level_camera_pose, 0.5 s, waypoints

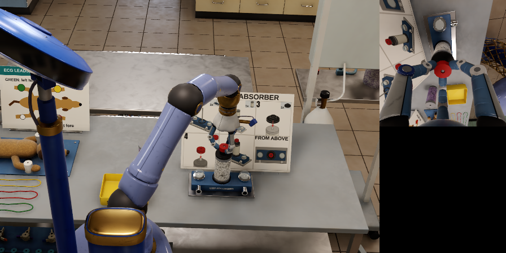R 162 1200 1534, 0 100 0, -61 0 -79, 29, tips 0 -22 146, 20 12 145, -20 11 146. Base. Camera 1391, 2 59 81, 100 -3 0
R540800633500600500439500421029t500500500i500500500m500500500 B500500500

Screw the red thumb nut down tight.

R540800633500600500407500463014t500515493i482490491m518489490
